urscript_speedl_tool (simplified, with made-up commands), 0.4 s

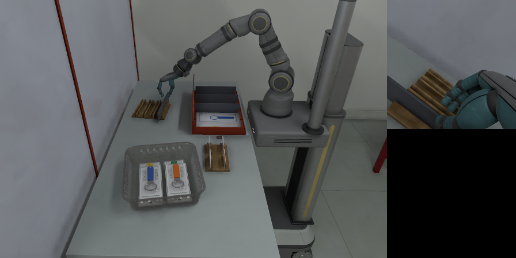R -127 637 1243, -10 98 -18, -98 -7 17, 15, tips 13 26 104, 20 53 105, 6 53 106. Base. Camera 731, 0 55 83, 100 0 0

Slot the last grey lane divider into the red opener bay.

speedl(in_tool([-0.006, 0.025, 0.046, 0.00, 0.00, 0.00]), a=5)
rq_move(208)
set_thumb([0.000, 0.000, 0.000])
set_index([0.000, 0.000, 0.000])
set_middle([0.000, 0.000, 0.000])
set_base([0.000, 0.000, 0.000])
